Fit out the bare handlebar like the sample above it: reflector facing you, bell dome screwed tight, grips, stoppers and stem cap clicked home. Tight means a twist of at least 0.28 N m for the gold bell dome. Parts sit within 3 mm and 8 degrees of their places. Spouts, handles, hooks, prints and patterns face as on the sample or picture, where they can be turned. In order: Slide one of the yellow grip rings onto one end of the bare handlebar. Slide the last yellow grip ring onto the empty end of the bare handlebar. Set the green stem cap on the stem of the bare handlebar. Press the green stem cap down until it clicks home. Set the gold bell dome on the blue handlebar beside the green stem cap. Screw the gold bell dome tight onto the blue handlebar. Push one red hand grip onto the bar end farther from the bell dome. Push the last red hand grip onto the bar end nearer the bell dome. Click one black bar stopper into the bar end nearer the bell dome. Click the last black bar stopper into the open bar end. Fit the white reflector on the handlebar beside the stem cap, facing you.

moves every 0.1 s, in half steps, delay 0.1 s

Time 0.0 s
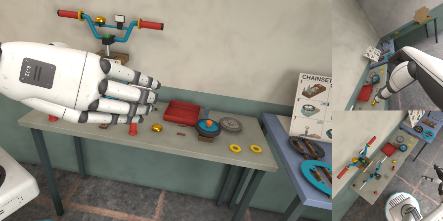C531 R480543349537543582591500459136t521485675i530648677m506649678r482650673l460647646e341507365

hold
Ri499500500m500497500
Ri497500500m500473498r500485502l500497502
Ri494500500m501437479r501441491l502469509
Ri493500499m502423446r502416458l509424494
Rm503443439r503428424l511413455
Rm502476455r501466433l506444432
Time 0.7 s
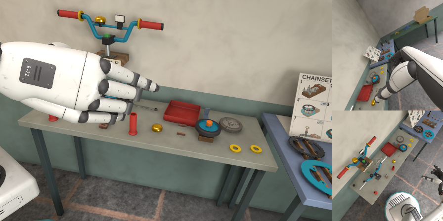C531 R480543349537543582591500459100t521484675i523644678m507568629r484563632l468571640e341507365

Rm501495482r501493463l502483451
Rm500498491r501500491l501500480
Rm500499494r501500497l501502494
Rm500500495 B501496500
Rl500501496 B504486500
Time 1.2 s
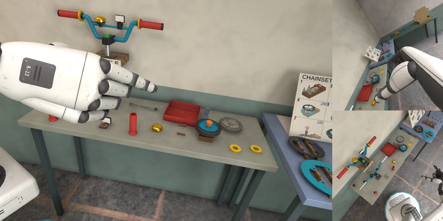C531 R480543349537543582591500459097t521484675i522643678m508561607r486557594l470555587e341507365

B508473500
B512461501
B515451501
B517444501
B518442501
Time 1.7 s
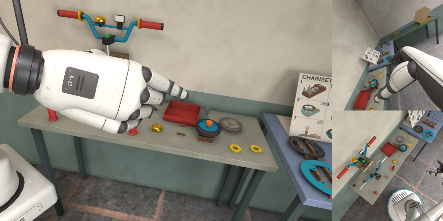C531 R503543342537543582591500459097t521484675i522643678m508562606r486557594l469555585e364507358

B517444501
B515450501
B513457501
B510467500
B506480500
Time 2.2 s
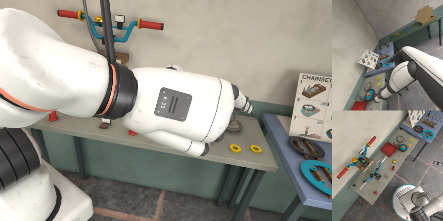C531 R527543335536543583592501460097t521484675i522643678m508562606r486557594l469555585e386506352

hold
hold
hold
hold
hold
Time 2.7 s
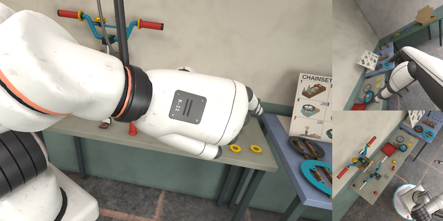C531 R530542334536543582591500460097t521484675i522643678m508562606r486557594l469555585e391506350

R519514512499492506500t500504501i499498500
R535528524499486511500t500509501i499492500
R555544537497480514500t500514501i500491500
R564552546494476517500t500514501i500493499
R570560551492474516500t500512500i500493499
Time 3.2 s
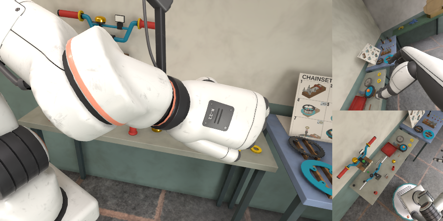C531 R539552342518549585596510474078t522498677i521632678m508562606r486557594l469555585e404498336

R571560554491476513500t500512500i500490500
R574562558489478512500t500511500i500489500
R573562559488480510500t500511500i500489500
R572564561487480507500t500510500i500489499
R570562560488480505500t500509498i500489492
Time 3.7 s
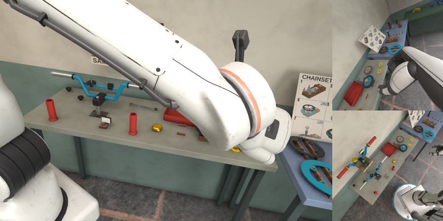C531 R557569358493558581598519495053t522515677i521616678m508562606r486557594l469555585e434493323

R569562559488482501500t500509493i501488484
R568562561487484498500t500509486i500495490
R567562563487486498500t500507488i500498494
R565560562488486496500t501505503i500496504m500500498r500501499l501500498
R565560562489486495500t502510497i502487491m501500500r500501500l501500500
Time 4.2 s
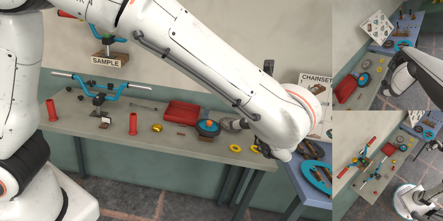C531 R575587374478567571597521511034t522528665i522605666m508562605r486557593l470555585e462500323

R565562562488488494500t502507490i502494491
R565562562488488492500t500498492i500504495m500500501r500500501
R562562563489488490500t498493498i499509504
R561562565490490488500
R560560564490490488500i499502502
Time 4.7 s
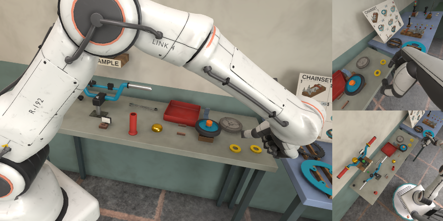C531 R592605391472575560596518523033t522529661i523604662m509562605r486557594l470555585e485513330

R560560562490490488500
R560562562491492487500t499500500
R560562564491492482500
R557562565491492482500
R554560561491492482500
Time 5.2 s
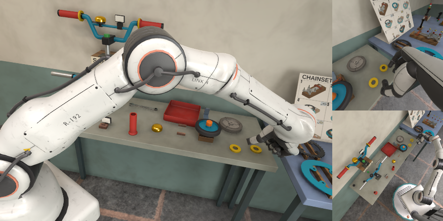C531 R607621406474583550594511531033t521529661i522605662m509562605r486557594l470555585e498527337

R550556557494494481500t501500500
R542546550496496482500
R532536539497498485500
R517516520498498490500
R504502504
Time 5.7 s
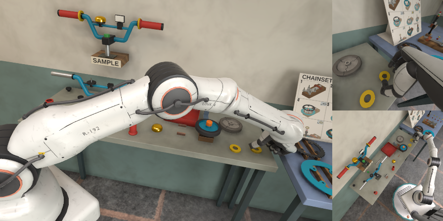C531 R618635419481588543593502537033t522529661i522605662m509562605r486557594l470555585e507545346

R501494498
hold
R498500499
R494514504
R490530506500502500500
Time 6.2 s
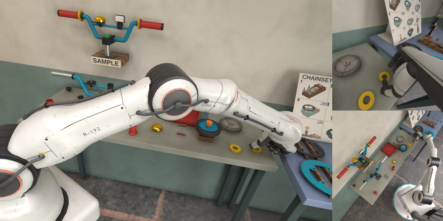C531 R619636419483588543593500537033t522529661i522605662m509562605r486557594l470555585e508547346

R488540510
R491538509
R495522506
hold
Rt499500500
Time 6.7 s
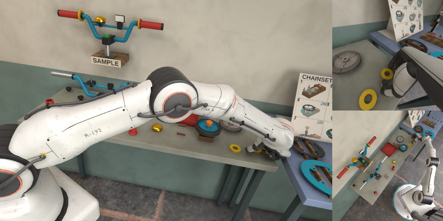C531 R618643420483588544593500536033t523529661i522604662m509562605r486557594l470555585e508549348

hold
Rt500502496i501498495
Rt500505494i501496494
Ri501495495
Rt500504498i501496499
Ri501495500
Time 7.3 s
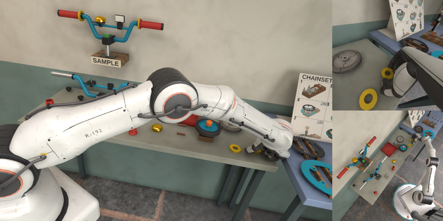C531 R617644421482588543593501536027t524533655i523600656m509562605r486557594l470555585e508549348

Ri500500501
Rt499502501i500496498m500500499r500500498l500500499
R498498499i500497498m500500496r500500497l500501497
Rt500504498i501494498r500500496
Rm500500496r500501496l500501497
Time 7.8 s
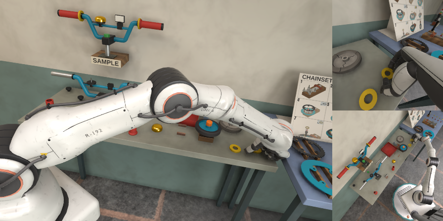C531 R617644421483588543593500536025t523533656i524597656m509562603r486557592l470556583e508549348

hold
Rm500500498l501500498
hold
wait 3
R496494500
R494494499
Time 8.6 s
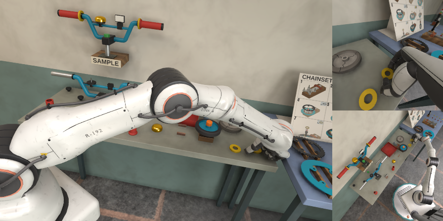C531 R617644421483588543593500536025t523533654i524596656m509562599r486558589l470556580e508549348

hold
hold
hold
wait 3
R493472501502502501500
R486448502504502504500
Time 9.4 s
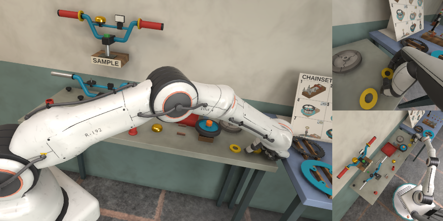C531 R617644421482588544593501536025t523533654i524597656m509562600r486558589l470556580e508549348

R465434507510500512500
R442438513514500521500
R423442519516498526500
R415444522517496529500t501505499i500496499
R411448525516496530500
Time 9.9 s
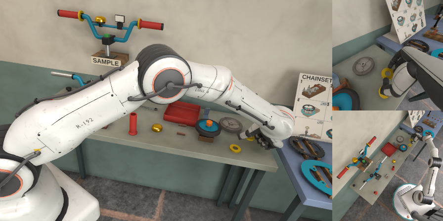C531 R603627424470579553593511536025t523533654i524596656m509562599r486558589l470556580e503537346

R411450525513494531500
R409452525513492531500
R410452524513494531500
R410454524514494530500
R409454525514492530500
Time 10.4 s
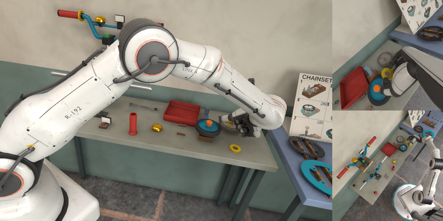C531 R578614431449561561586530541025t523534655i524597656m509562599r486558589l470556580e495525345

R408456527513490531500
R407458529511490530500
R405464533511490532500
R405466537512490533500
R405476542512488533500
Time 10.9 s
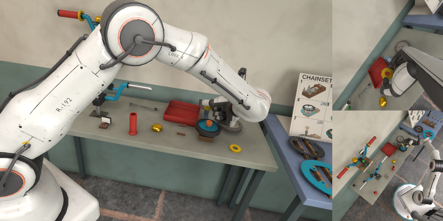C531 R552602439432537563572547551025t523534655i524597656m509562599r486558589l470556580e487518345

R406484544511486535500
R409494548511486535500
R410502549511488537500
R412508550509488536500
R416512551509488536500
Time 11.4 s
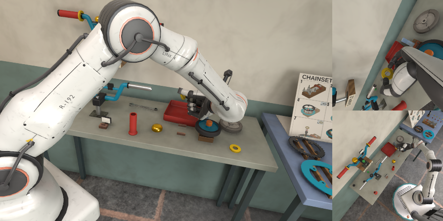C531 R527598452418507557549561562025t523534655i524597656m509562599r486558589l470556580e485519351

R419516549509488536500
R419518549508490538500
R425518543506490537500
R431516535506492532500
R440512526503494526500
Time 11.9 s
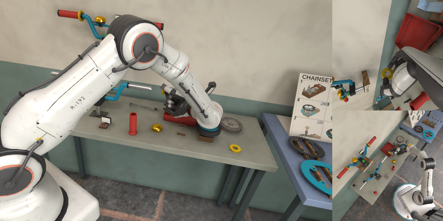C531 R505600464416476548520569570025t523534655i524597656m509562599r486558589l470556580e487526362

R454504515503496517500
R475502505
R491500500
R499500497500500500500
hold
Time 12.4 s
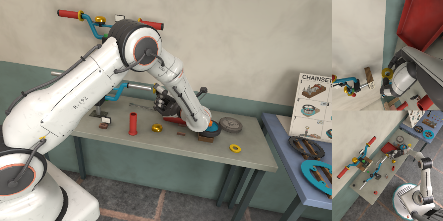C531 R497601467418466546511569572025t523534655i524597656m509562599r486558589l470556580e486529367

R498500499
R492502503499496497500
R487508504499494497500
R487506504
R490502502
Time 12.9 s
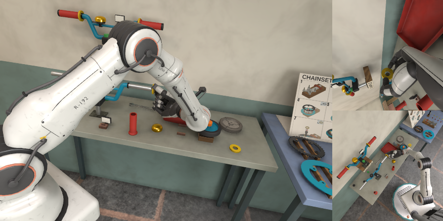C531 R496603468416467544510569571025t523534655i524597656m509562599r486558589l470556580e486530368

R489498499
R489498499
R491498500
R496498500
hold
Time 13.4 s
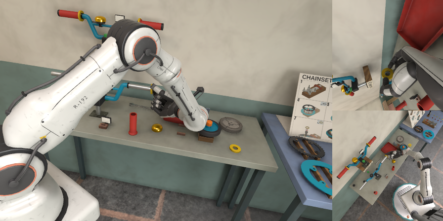C531 R494603468416467544510569571025t524534654i524597656m509562599r486558589l470556580e486529368

hold
R474498503
R450498506
R436498510
R436498510
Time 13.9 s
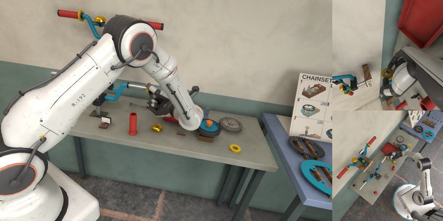C531 R487603469416467544510569571025t523533655i524596656m509562599r486558589l470556580e483528369

R436498510
R436498510
R439498510
R445498508
R466498505
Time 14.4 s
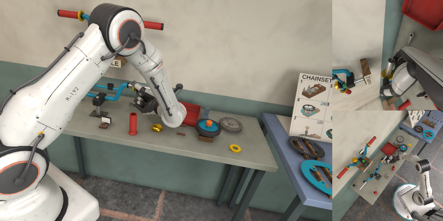C531 R471603471416467544510569572025t523533655i524596656m509562599r486558589l470556580e476523371

hold
hold
Rt501504499i500498499m500500499r500500499
R503498499t500501500i500499500
Rt500499500i500501500m500500501r500500501
Rt500499500m500500501r500500501
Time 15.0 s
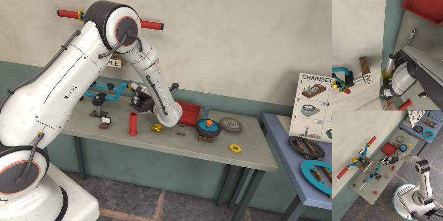C531 R468603472416467544510569571025t523532655i524596656m509562599r486558588l470556580e474522371

Rt500498500i500502500
Ri500502500
Rt500498500
Rt500500499i500502500m500500501l500500501
Rt500502500m500500503r500500503l500500502
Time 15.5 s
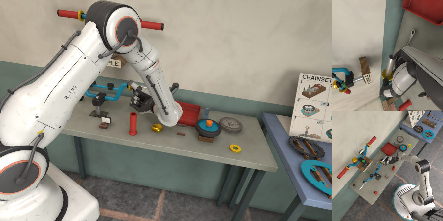C531 R468603472416467544510569571029t523530655i524598656m509562600r486558589l470556580e474522371

Rm500500504l500500502
Rm500500504r500500503l500500503
R500500496t500501500r500500502
Rt500501500
Rl501499501
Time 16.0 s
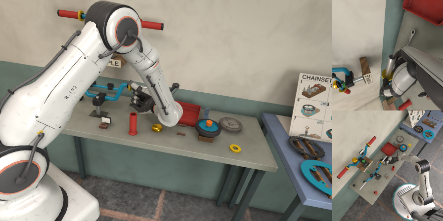C531 R469603472416467544510569571028t523532655i524600656m509562604r486558592l469556583e474522371

hold
hold
R523498494
R547498490
R562498489r499500501
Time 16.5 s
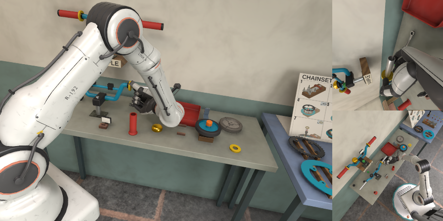C531 R472603471416467544510569571028t523532655i524600656m509562605r486558593l470555584e475522371

R564498488t500499501i499502501m500500501
R564498488t497497505i498505506
R563498487
R564498488t499498503
R564498488501500498500t501499502
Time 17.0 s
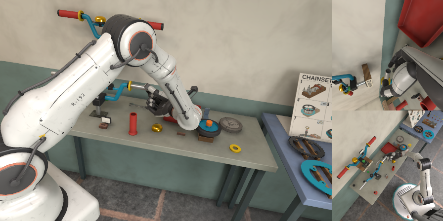C531 R490603468416468543510569571033t521529659i522605662m509562606r486557594l470555584e483527369

R556496488501502494500
R550494485502504487500t500500501
R551492479502506479500
R549490473504510471500
R551486465502510465500
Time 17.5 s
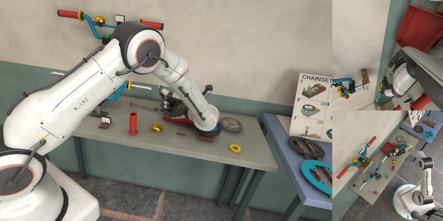C531 R505603464414477546521566572033t522529661i522605662m509562606r486557594l470555584e488530365

R555484458500510464500
R558484456500512464500
R558488451499512466500
R561492450497512467500
R567494447496512464500
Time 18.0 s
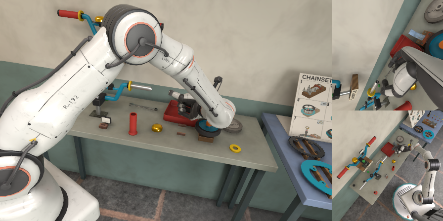C531 R521601453416505555548555568033t522529661i522605662m509562606r486557594l470555584e486521355

R571498444495512466500
R575504441495512466500
R578510443493514465500
R579514446490514466500
R579520450489512468500
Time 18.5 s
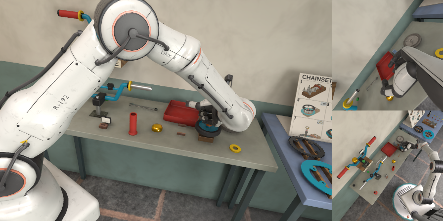C531 R543604439430534563571538559033t522529661i522605662m509562606r486557594l470555584e485516346

R582524454488510467500
R583530457486508466500
R581530460486508466500
R580534462483508467500
R576538465480506468500
